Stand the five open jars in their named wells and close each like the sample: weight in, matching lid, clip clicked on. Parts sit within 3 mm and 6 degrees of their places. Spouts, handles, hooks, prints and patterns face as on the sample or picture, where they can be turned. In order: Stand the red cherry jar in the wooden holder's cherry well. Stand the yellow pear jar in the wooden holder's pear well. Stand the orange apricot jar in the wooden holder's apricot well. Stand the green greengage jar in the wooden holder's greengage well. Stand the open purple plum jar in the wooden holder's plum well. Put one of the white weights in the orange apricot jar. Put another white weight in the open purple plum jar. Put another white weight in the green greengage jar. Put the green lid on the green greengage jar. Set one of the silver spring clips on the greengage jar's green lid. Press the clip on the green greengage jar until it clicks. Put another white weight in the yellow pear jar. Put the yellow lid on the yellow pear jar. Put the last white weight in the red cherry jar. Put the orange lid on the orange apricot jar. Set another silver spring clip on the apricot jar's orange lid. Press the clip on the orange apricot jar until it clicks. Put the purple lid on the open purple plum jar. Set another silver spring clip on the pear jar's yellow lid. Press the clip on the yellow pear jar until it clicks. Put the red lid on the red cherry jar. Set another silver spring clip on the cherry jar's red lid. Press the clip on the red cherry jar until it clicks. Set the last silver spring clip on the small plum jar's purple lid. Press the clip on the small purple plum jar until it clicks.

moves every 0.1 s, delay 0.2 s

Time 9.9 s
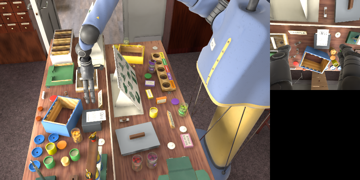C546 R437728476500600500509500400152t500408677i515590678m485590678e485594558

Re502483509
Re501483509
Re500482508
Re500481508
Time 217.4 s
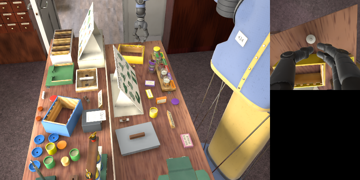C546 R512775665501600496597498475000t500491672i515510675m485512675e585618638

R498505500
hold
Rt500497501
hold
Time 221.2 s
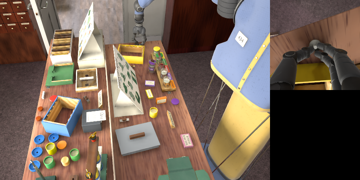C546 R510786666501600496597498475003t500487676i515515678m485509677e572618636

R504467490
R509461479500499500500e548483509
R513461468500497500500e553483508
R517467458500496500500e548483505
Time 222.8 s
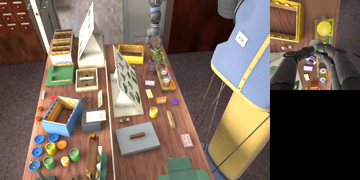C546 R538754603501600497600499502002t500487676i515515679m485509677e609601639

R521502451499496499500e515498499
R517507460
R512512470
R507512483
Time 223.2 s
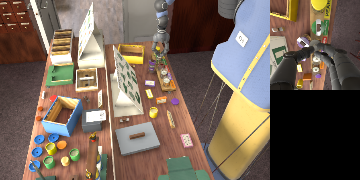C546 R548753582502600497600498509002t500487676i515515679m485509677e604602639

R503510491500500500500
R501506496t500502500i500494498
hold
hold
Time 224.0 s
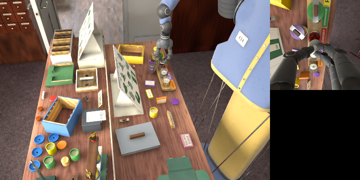C546 R551758576502600497600498509003t500486677i515514678m485509677e600604639

hold
R498503504
R496506509e530495500
R496511509t500502500i500499500
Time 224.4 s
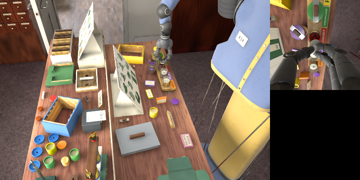C546 R551758576502600496600498510000t500488676i515512677m485509677e600604639

R497515506t500500501i500500501m500499501
R498511503t500502501i500498501m500498501
Ri500497501
Rt500500501i500501500m500499500
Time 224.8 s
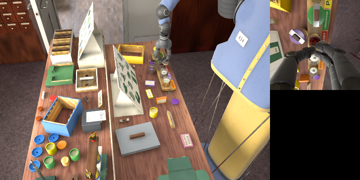C546 R549762580502600496600498509000t500490676i515510677m485508678e599606640

Rt500503499i500498499m500496499
Rt500504499i500498499
Rt500504498
hold
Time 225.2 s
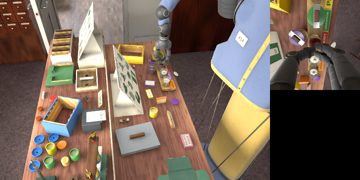C546 R549762580502600497600499509000t500492676i515508677m485506678e599605640

Rt500501499i500499500m500499499
hold
Rt500502500m500498499
R499498498t500501500i500500499m500499500
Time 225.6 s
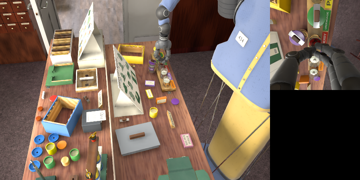C546 R549763580502600496600498509000t500492676i515507677m485506678e599605640

R500493499t500496500i500504500m500504500
R505488500t500490500i500509501m500509500
R514485501t500489500i500509501m500511500
R526487503e559479497
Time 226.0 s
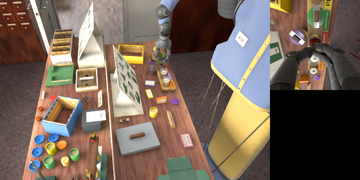C546 R550760581502600496600498510000t500489676i515511677m485509678e602604640

R538494505i500503500e566479495
R544499507e572477493
R548500508e572477489
R545500507e572476487
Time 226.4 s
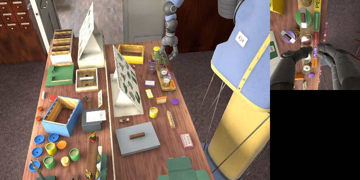C546 R565756583502600497600499510014t500481676i515517678m485517678e618598638

R540501505e567481485
R530501504e558483486
R519500502e547488487
R509500501
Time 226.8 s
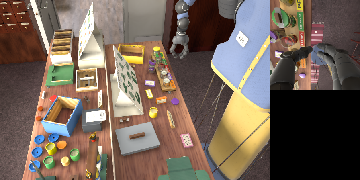C546 R582756586501600497600499510014t500481676i515517678m485518678e634592635

hold
hold
hold
hold
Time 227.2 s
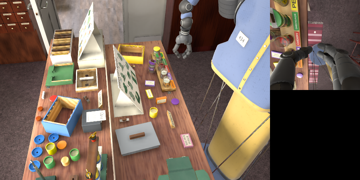C546 R585756586501600497600499509014t500481676i515517678m485518678e637591634

hold
B497501500
B489503500
B478506501
R502500499 B467509501
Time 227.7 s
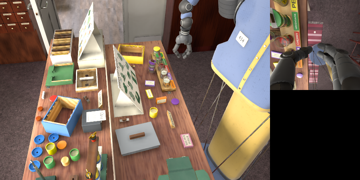C546 R586756586502600497600499509014t500481676i515517678m485518678e639591634

B458512501
B452514501
B451515501
B451515500
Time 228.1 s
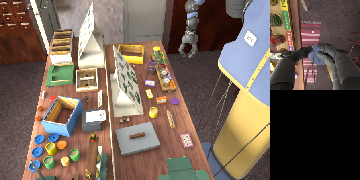C546 R601756588502600496600499510014t500481676i515517678m485518678e656591636

B455513500
B462511500
B471508500
B483505500
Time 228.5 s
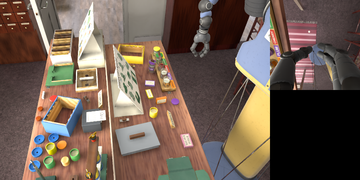C546 R621756590501600497600499510014t500481676i515517678m485518678e674591638

hold
hold
hold
hold
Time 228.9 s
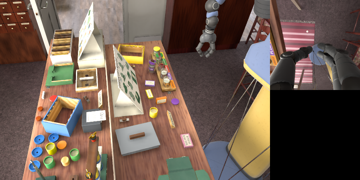C546 R627755589502600497599499510014t500481676i515517678m485518678e681591638

hold
hold
hold
hold
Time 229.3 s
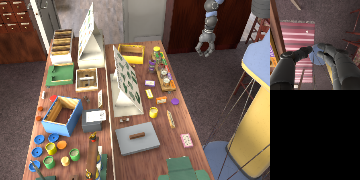C546 R627756591502600497600499510014t500481676i515517678m485518678e682590638

hold
hold
hold
R499503500
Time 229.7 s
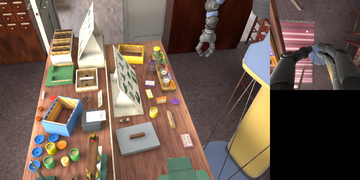C546 R627756590502600497599499510014t500481676i515517678m485518678e682590638

R499505500e515500495
R498508500e516504495
R498512500e516507495
R499515501e515509495
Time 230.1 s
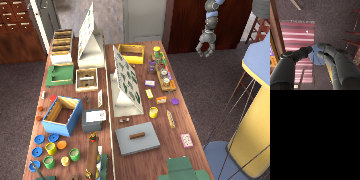C546 R627757590502600497599499510014t500481676i515517678m485518678e682592638

R499519501e515513495
R499522501e516516495
R498525500e515519496
R499527500e513521497
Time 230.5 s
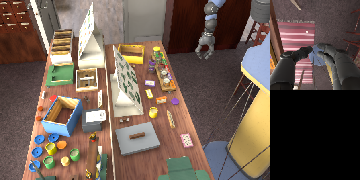C546 R627764590502600497599499510014t500481676i515517678m485518678e682599638

R498526500e512518497
R498525501e513518497
R499522501e514516496
R499519500e515514495
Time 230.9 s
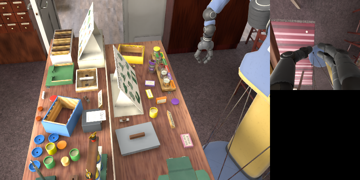C546 R627774590502600497600499510014t500481676i515517678m485518678e681609638

R499522500e515516495
R499523500e515518496
R499521501e515515496
R499519500e514514496
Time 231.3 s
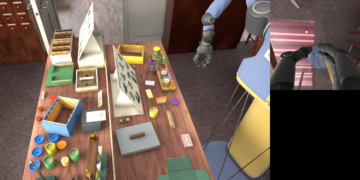C546 R627783590502600497600499510014t500481676i515517678m485518678e681618638

R499520500e513514496
R498521500e514515496
R499523501e514518496
R499521501e514515496
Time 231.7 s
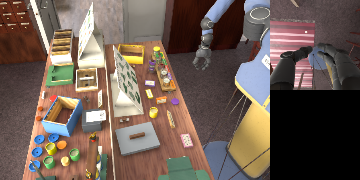C546 R627791590502600497600499510014t500481676i515517678m485518678e681626638

R499520500e514515496
R499519500e514515495
R499522500e514517496
R499523501e513517496
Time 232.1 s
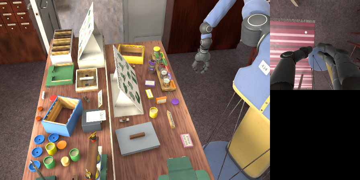C546 R627799590502600497599499510014t500481676i515517678m485518678e682634638

R498522501e513517496
R498524500e513519496
R499523500e514519496
R499522500e513517496
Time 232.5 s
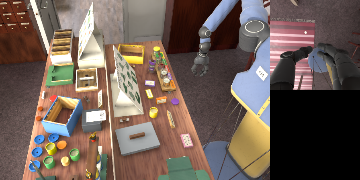C546 R627808590502600497599499510014t500481676i515517678m485518678e682643638

R499523500e512517496
R499525500e512520497
R499520501e514515496
R499520501e513515496
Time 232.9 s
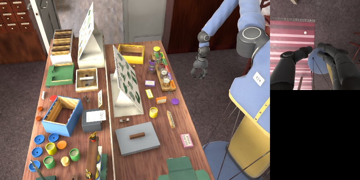C546 R627817590502600497599499510014t500481676i515517678m485518678e682652638

R499521500e513516496
R499523500e513518496
R499524501e512519496
R499525501e512520496
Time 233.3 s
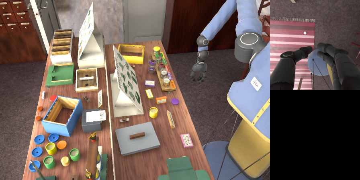C546 R627825590502600497599499510014t500481676i515517678m485518678e682660638

R499525500e512520497
R499522500e513517496
R499523500e512518496
R499524500e512520497
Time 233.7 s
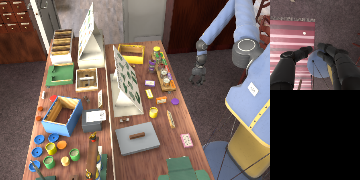C546 R627835590502600497599499510014t500481676i515517678m485518678e682670638

R499522500e511517497
R499520501e512515496
R499522500e512517496
R499523500e513519496
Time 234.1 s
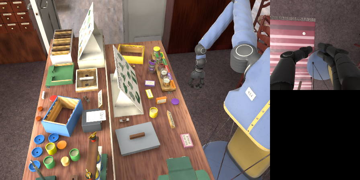C546 R627844590502600497599499510014t500481676i515517678m485518678e682678638

R499521500e513517496
R499518501e514515495
R499514501e513511496
R499512500e512507496
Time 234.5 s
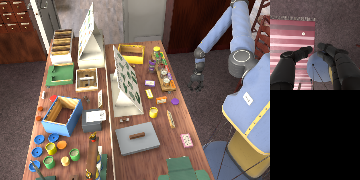C546 R627852590502600497599499510014t500481676i515517678m485518678e683687638

R499508500e510503497
hold
R499502501
hold
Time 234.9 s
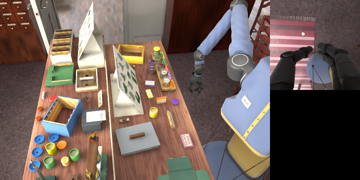C546 R627856590502600497599499510014t500481676i515517678m485518678e683690638

hold
R497507499t500496500i500504500m500504500
R494514498t500492500i500509500m500508500
R490526497e493520505
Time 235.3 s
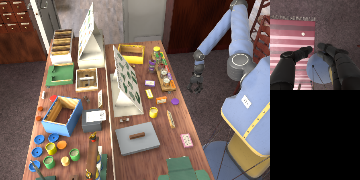C546 R627856590502600497600499510014t500481676i515517678m485518678e682691638

R487536496m500505500e486530507
R483545495501500500500e476536509
R482548493e471538508
R486538495e477528505
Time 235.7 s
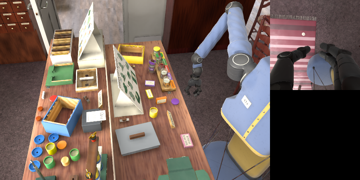C546 R623867589502600497599499510030t500473676i515526678m485525678e672703642

R491526497
R494517498
R493518497
R492517498e486506501
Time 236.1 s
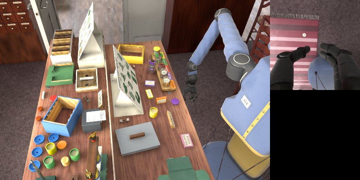C546 R618881587502600498600498510030t500473676i515526678m485526678e660713644

R493518499e460496501
R493519499500500501500e437488498
R493520498e434491495
R493520497e446500493
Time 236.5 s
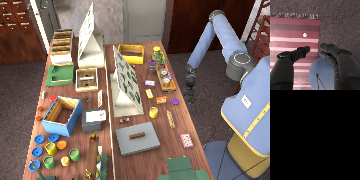C546 R615888586502600498599499510030t500473676i515526678m485526678e640713644

R493520497e453504492
R493520498e458508491
R491524497e456512489
R489530496e449519485
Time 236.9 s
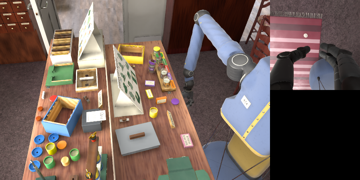C546 R612896585501600498600499510030t500473676i515526678m485526678e617715641

R486536495
R485540495501500500500
R484543495
R482546493
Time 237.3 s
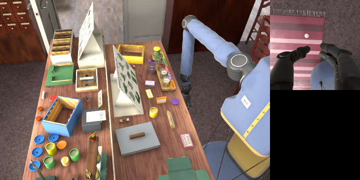C546 R607909583501600498600499510030t500473676i515526678m485526678e593726633

R482549494
R481552494
R482553493
R500502500500500500500
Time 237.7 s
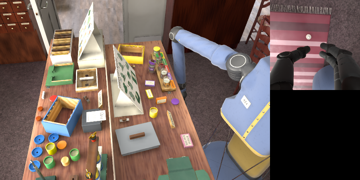C546 R600928581501600498600499510030t500473676i515526678m485526678e572744619

hold
hold
hold
hold
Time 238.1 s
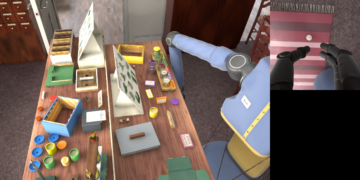C546 R600931581501600498600499509031t500473676i515526678m485526678e572744619

hold
R503501501
R509500502e510498507
R521500504e516499511
R530499506e520500513
R539498508501500500500e517503510
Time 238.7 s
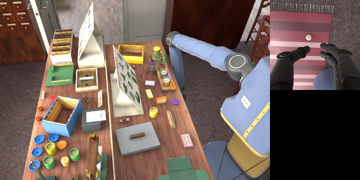C546 R602930581501600499600499509031t500473676i515526678m485526678e575744621

R545498509
R543499507
R537499507
R527499505500500501500
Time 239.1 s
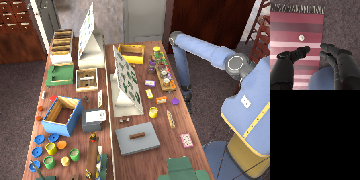C546 R619929584501600500600499509031t500473676i515526678m485526678e580747623

R517500503
R508501501
hold
hold
